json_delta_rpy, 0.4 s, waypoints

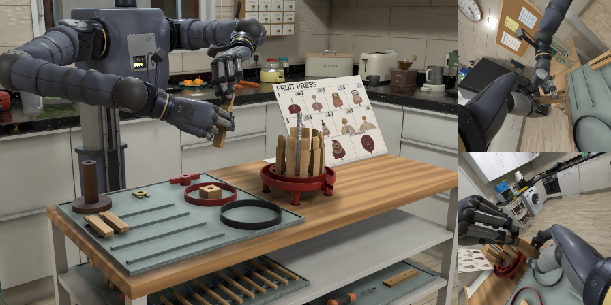R 631 -264 247, -2 88 -47, 100 2 0, 21, tips 15 29 124, 24 65 125, 7 65 125, -11 43 56, -22 42 51. L 626 -234 300, 34 -32 -88, -1 94 -34, 3, tips 15 -39 124, 21 -57 123, 3 -57 121, -10 -40 66, -21 -39 59. Base. Camera 1328 -1183 499, -57 78 -27, 81 59 0

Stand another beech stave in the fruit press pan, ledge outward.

{"right": {"position": {"x": 1.9, "y": -72.0, "z": 17.9}, "rotation": {"roll": -7.9, "pitch": -5.6, "yaw": 7.2}, "grip": 0.31, "thumb": {"thumb_x": 0.0, "thumb_y": -4.0, "thumb_z": 0.0}, "index": {"index_x": 0.1, "index_y": 3.6, "index_z": -0.1}, "middle": {"middle_x": 0.0, "middle_y": 4.0, "middle_z": 0.0}, "ring": {"ring_x": 0.2, "ring_y": -2.7, "ring_z": 7.4}, "little": {"little_x": 0.4, "little_y": -2.4, "little_z": 5.9}}, "left": {"position": {"x": -5.7, "y": 39.7, "z": 8.5}, "rotation": {"roll": 4.6, "pitch": -1.6, "yaw": -9.0}, "grip": 0.00, "thumb": {"thumb_x": -0.4, "thumb_y": -12.6, "thumb_z": -4.6}, "index": {"index_x": -0.2, "index_y": 4.5, "index_z": -1.6}, "middle": {"middle_x": 0.6, "middle_y": 5.9, "middle_z": -2.9}, "ring": {"ring_x": -0.1, "ring_y": -0.1, "ring_z": -0.2}, "little": {"little_x": 0.4, "little_y": 0.1, "little_z": 0.1}}}
